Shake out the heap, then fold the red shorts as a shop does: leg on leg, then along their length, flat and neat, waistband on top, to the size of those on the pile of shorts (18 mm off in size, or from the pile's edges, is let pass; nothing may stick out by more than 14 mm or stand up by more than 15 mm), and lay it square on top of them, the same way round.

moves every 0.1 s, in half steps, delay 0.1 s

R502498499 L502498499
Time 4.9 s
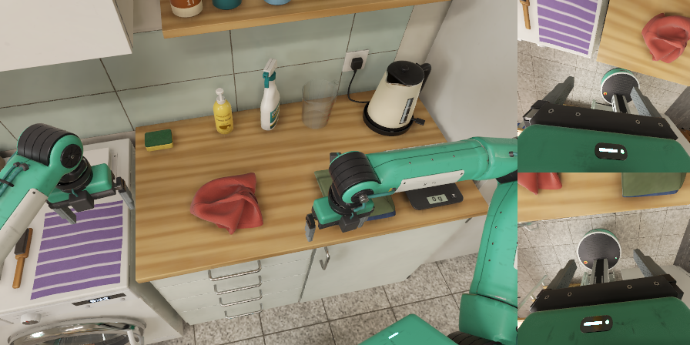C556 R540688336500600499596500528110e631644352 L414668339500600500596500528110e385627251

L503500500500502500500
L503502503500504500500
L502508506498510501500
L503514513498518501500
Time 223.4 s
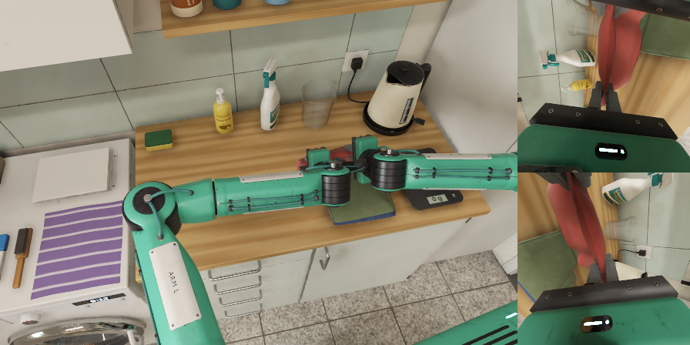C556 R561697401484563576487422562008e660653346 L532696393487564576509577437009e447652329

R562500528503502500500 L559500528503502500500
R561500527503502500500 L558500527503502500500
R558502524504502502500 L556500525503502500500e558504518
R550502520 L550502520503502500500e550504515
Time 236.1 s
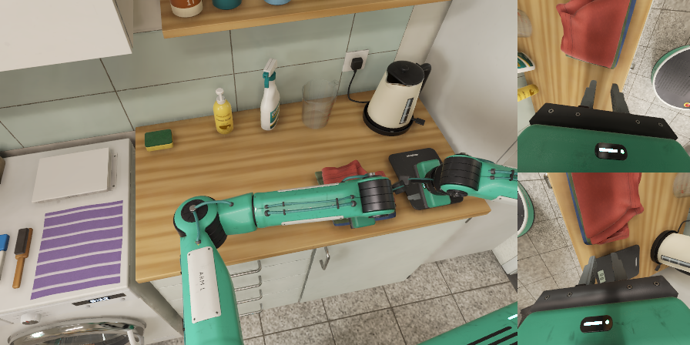C556 R601711377492593536481464591028e691655320 L553711365493593536518537409028e466674333

R506478532480498496500 L480480526480498496500e493482501
R505482527485500498500 L484484522485498498500
R503486519490500498500 L488488513490498498500
R501492510495500497500 L492492507493500498500
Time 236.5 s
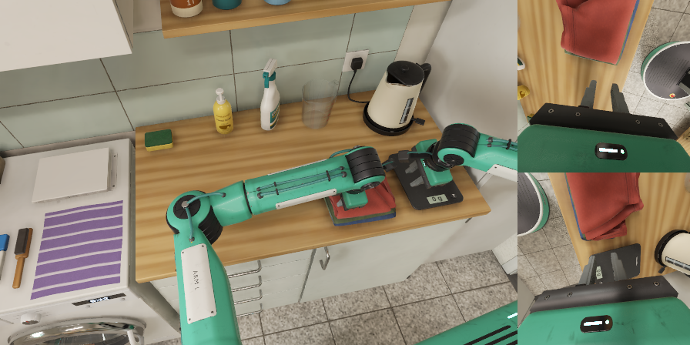C556 R603707384494597522479477595028e687652325 L549707370495597523520524405028e464669334

R500496503 L494496502
hold
R499498498500500500500 L497498497
hold
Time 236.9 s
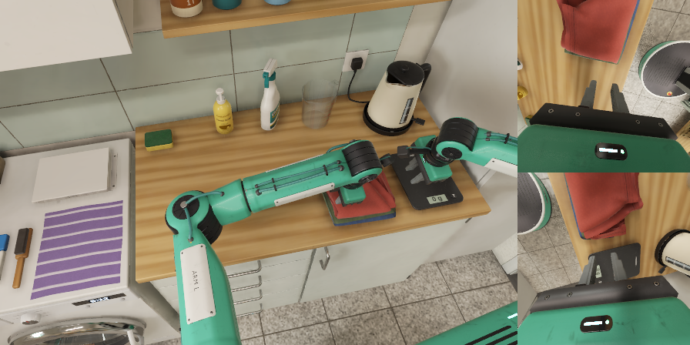C556 R603707385495598520479479595028e686651326 L549707371495598521520521404028e464668334

L499504498
L507530505493500498500
L515558514485500498500
L520574517480500496500
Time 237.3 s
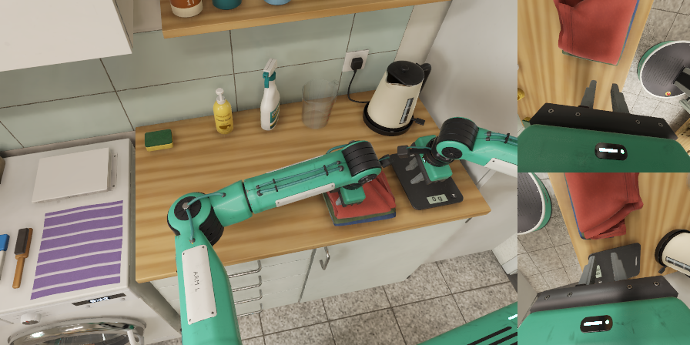C556 R603707385495598520479479595028e686651326 L550711372496598517520518404028e464670333

L520576517482500494500
L519574515483500496500
L517568514485500495500
L509544508
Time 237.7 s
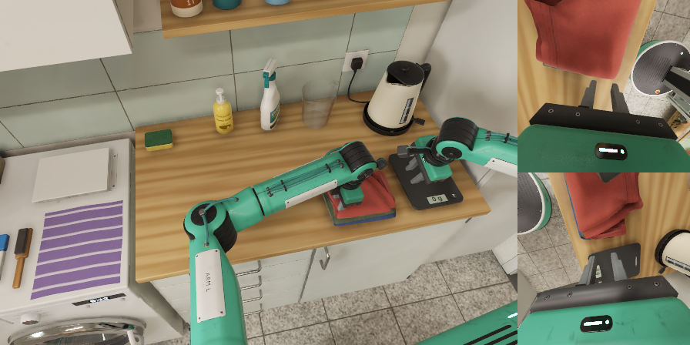C556 R603707385495598520479479596028e686651326 L554727376498600503521504402028e471679333

L501516502496500498500
L497498497500500500500
hold
L499498498
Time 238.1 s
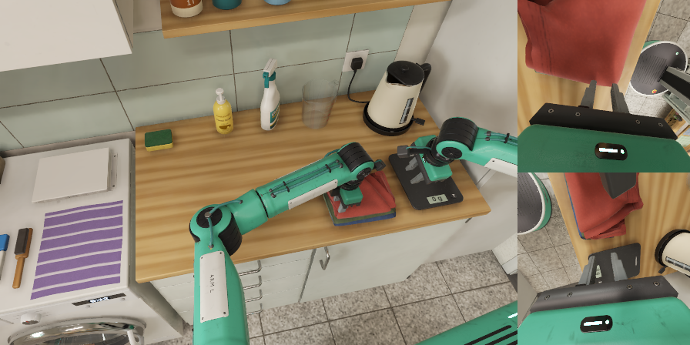C556 R603707385495598520479479596028e686651326 L555731377500600500521501402028e473682333

L499502498
L499508498
L497510497
L497510497
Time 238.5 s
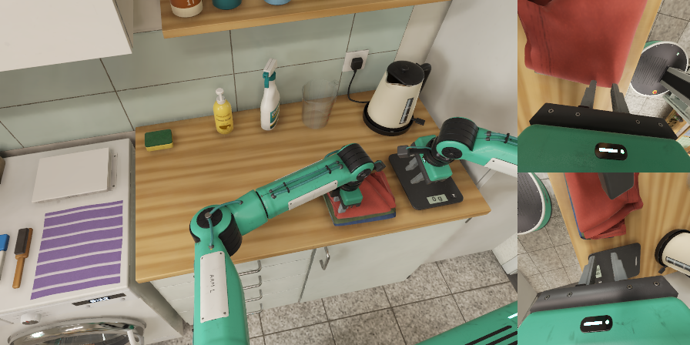C556 R603707385495598520479479596028e686651326 L555733377500600501521501402028e473682333

L499508498
L499510498
L499510498
L497510497
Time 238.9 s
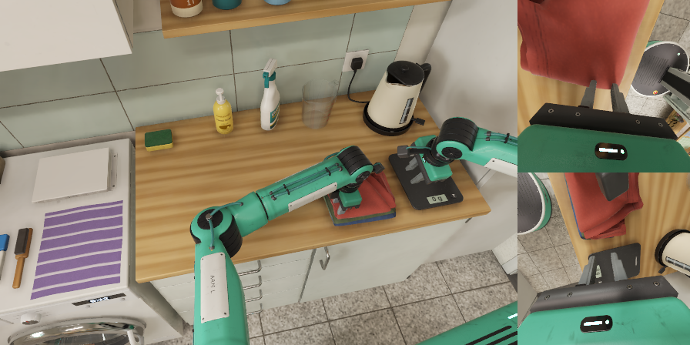C556 R603707385495598520479479596028e686651326 L555735377499600501521501402028e474684332

L497510497
L499510498
L499510498
L500510497
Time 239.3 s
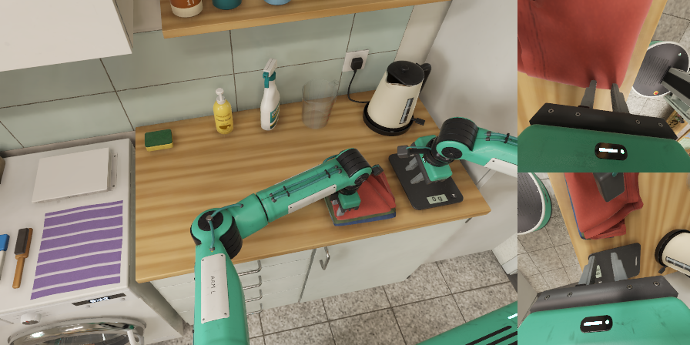C556 R603707385495598520479479596028e686651326 L555737377499600501521501402028e474685332

L497510497
L497510497
L499512498
L499514498
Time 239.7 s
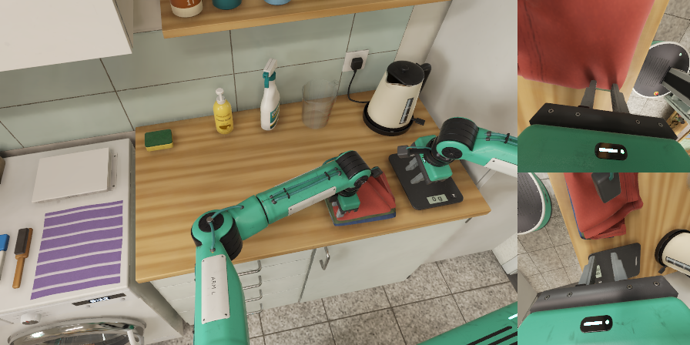C556 R603707385495598520479479595028e686651326 L555739377500600501521501402028e474686332

L499514498
L497516500
L499498498
L499498498
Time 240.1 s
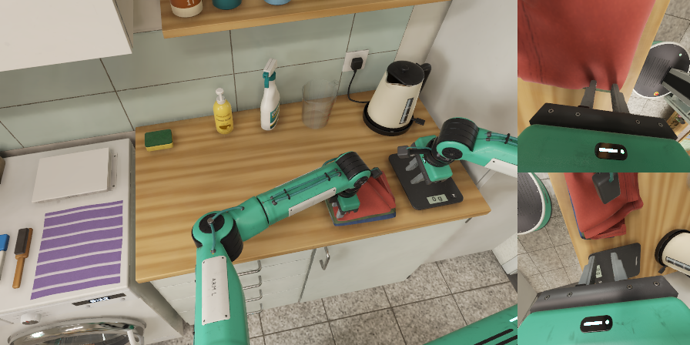C556 R603707385495598520479479595028e686651327 L555740377500600501521501402028e474686331

hold
hold
hold
hold
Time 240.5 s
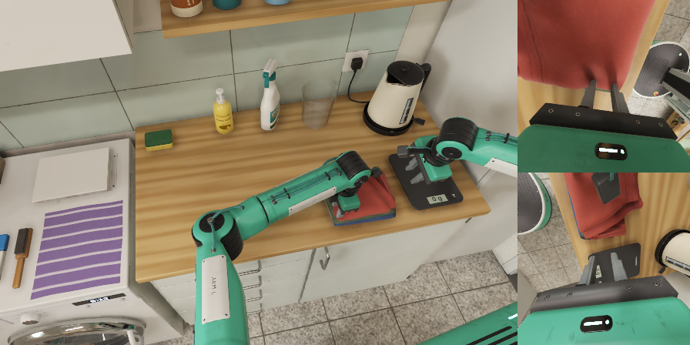C556 R603707385495598520479479596028e686651327 L555740377500600500521501402028e474686332

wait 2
L497496500
L495488504
L495478507
L495468510
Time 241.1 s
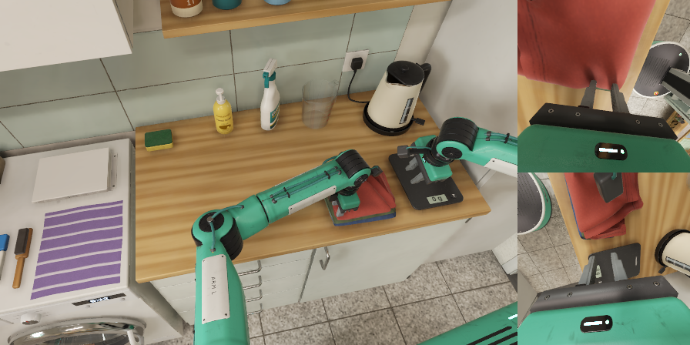C556 R603707385495598520479479596028e686651326 L555738378500600501521501402028e474686332

L496464511
L497466508499498498500
L497472505
L497480505
